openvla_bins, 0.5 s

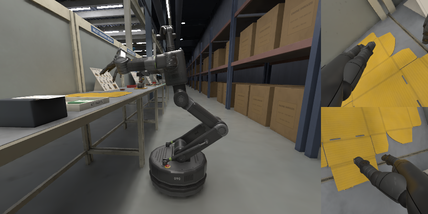R -402 -301 1520, 37 84 40, -75 52 -41, 51, tips 78 74 93, 25 137 104, 4 143 112, -16 134 108, -34 113 96. L -435 -282 1319, 2 98 18, 99 0 -12, 30, tips 56 -104 74, 27 -144 96, 5 -153 102, -17 -145 97, -39 -118 91. Base. Camera 938, -2 -98 -18

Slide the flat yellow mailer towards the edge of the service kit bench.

128 128 128 128 128 128 80 123 132 126 129 130 125 128 131 125 128 133 122 127 130 125 127 131 114 125 136 125 79 127 128 128 128 128 128 128 128 128 128 128 128 128 127 127 128 128 128
